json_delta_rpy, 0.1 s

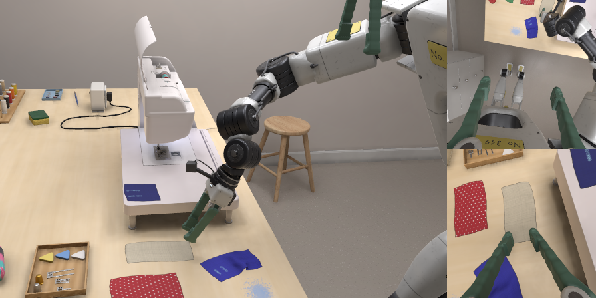R 668 -183 808, 50 -1 -87, -3 -100 0, 34. L 349 -64 1328, 0 0 -100, 0 -100 0, 124. Camera 842 890 1517, -21 -89 -40, -98 20 6

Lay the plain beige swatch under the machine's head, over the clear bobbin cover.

{"right": {"position": {"x": 5.7, "y": 0.6, "z": -8.9}, "rotation": {"roll": 0.0, "pitch": -0.2, "yaw": 0.4}}}
